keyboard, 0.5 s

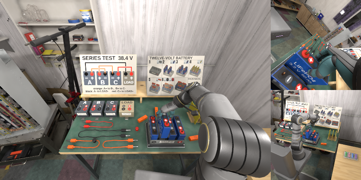R 160 507 356, 0 100 0, -100 0 0, 30, tips 12 17 104, 17 60 105, 3 60 105. Base. Camera 689, 0 65 76, 100 0 0

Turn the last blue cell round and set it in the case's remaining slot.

> f2 s1 x15
